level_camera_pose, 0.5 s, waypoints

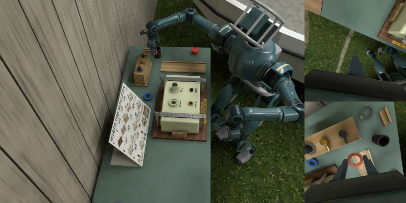R -96 1423 1605, -1 100 1, 30 -1 95, 46. L 291 1302 793, 0 100 0, -4 0 100, 0. Base. Camera 1593, -6 78 63, 100 8 0
R476856651499600501530499595046 L573826448500600500496500600000 B500500500

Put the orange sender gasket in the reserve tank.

R488847606500600500523500597043
